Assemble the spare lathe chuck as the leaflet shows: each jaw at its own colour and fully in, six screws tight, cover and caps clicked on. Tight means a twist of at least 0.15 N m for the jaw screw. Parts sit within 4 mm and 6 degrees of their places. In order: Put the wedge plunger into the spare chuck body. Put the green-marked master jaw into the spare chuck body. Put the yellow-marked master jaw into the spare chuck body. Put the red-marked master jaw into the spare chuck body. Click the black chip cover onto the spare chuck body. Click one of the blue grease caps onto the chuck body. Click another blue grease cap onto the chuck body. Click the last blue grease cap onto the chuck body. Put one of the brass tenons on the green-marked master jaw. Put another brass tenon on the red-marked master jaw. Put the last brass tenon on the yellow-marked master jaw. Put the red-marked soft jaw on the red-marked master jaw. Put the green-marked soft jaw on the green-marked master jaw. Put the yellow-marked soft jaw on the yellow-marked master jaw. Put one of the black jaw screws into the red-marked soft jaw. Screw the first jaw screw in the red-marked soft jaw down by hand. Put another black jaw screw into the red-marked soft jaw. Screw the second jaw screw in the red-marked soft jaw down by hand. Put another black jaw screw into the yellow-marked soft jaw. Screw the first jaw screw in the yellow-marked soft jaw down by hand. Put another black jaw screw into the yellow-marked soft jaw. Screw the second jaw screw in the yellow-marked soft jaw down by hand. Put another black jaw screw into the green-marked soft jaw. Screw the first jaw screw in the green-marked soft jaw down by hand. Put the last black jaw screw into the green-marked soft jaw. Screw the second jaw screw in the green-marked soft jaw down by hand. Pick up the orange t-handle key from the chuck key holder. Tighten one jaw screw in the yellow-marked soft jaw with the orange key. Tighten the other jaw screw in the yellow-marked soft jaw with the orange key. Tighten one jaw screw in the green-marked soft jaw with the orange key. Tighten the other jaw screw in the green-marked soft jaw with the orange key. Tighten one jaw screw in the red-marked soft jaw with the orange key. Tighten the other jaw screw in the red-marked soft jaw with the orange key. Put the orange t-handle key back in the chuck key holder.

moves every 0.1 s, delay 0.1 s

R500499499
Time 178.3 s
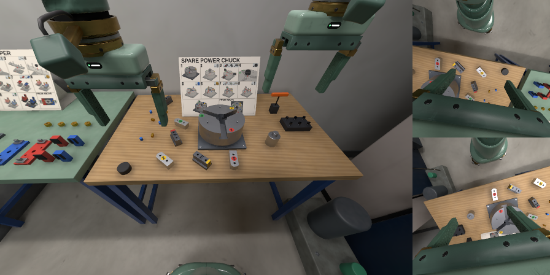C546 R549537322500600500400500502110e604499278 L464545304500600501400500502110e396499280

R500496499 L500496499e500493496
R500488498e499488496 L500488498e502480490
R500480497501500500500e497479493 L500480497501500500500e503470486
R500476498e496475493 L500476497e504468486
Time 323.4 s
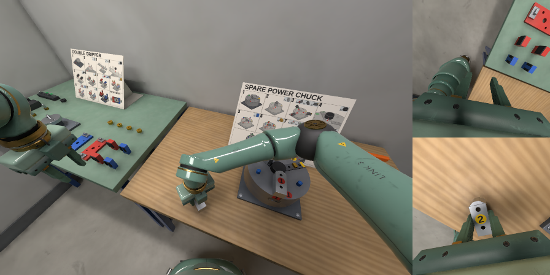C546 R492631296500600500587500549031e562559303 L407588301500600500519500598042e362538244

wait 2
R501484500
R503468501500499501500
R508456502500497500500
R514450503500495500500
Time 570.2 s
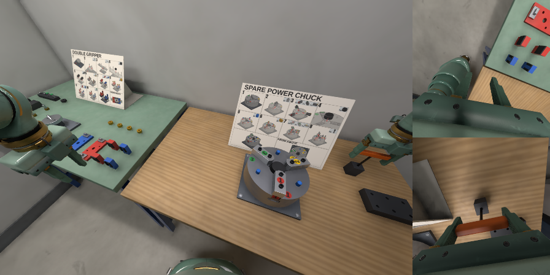C546 R656612326501600500593500464089e632546258 L407589301500600500519500598042e362538244

R500505499
R500504500
R499504500
R499505500
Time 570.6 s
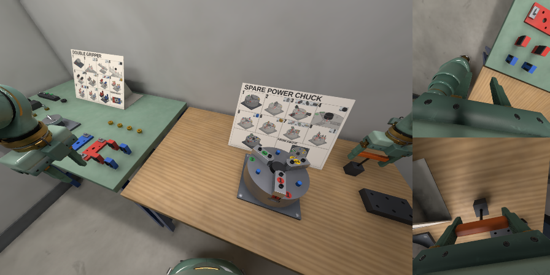C546 R656614326501600500593500464089e632547258 L407589301500600500519500598042e362538244

R500499500
hold
hold
hold
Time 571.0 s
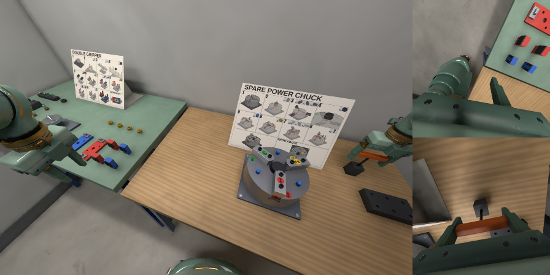C546 R656614326501600500593500464089e631547258 L407589301500600500519500598042e362538244

hold
hold
R500500499500500500514
R499500499500500500513
hold
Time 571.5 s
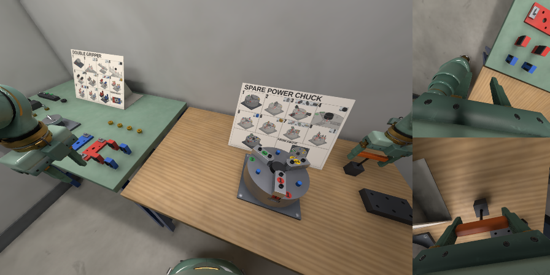C546 R656614326501600500593500464098e632547258 L407589301500600500519500598042e362538244

hold
R500498500
R500489500
R500477500
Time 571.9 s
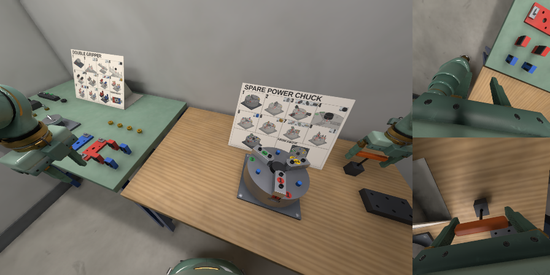C546 R656614326501600500593500464102e632547258 L407589301500600500519500598042e362538244

R500465499
R501457498
R504457492
R507462484499500501500
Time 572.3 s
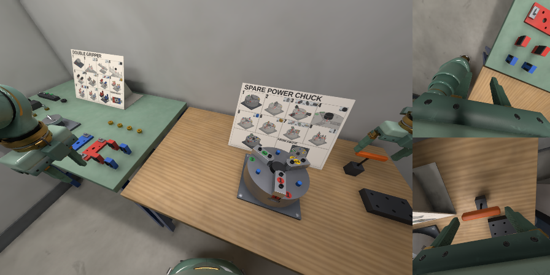C546 R656600326501600501593500464102e633542257 L407589301500600500519500598042e362538244

R511471473
R514480465
R514486467
R510490475
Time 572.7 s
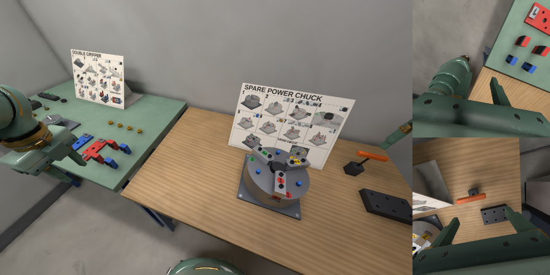C546 R661587315500600500593500464102e636538247 L407589301500600500519500598042e362538244

R505495486
R502498495
hold
R500500500
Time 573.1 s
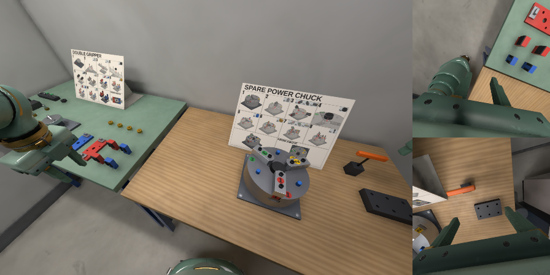C546 R663585308500600500593500464102e637538241 L407589301500600500519500598042e362538244

hold
hold
R500500499
hold
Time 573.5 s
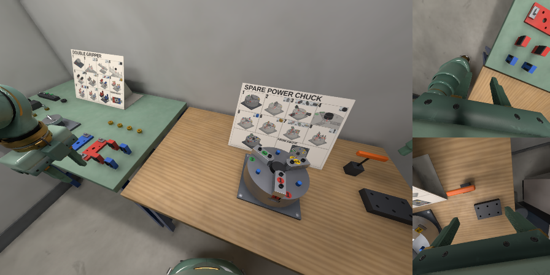C546 R663585308500600500593500464102e637538241 L407589301500600500519500598042e362538244

hold
hold
hold
hold
